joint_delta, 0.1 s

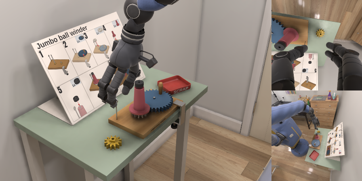R joints 144 12 -101 113 -61 35 98, 561 168 168, 20 14 -97, -22 97 10, 58, tips 0 -41 176, 15 39 178, -15 40 178. Torso joints 319. Base. Camera -44 681 651, 62 -60 -51, -70 -71 -1

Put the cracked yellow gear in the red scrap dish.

R469431472441491577450501t500500500i500501500m500501500 B500500500
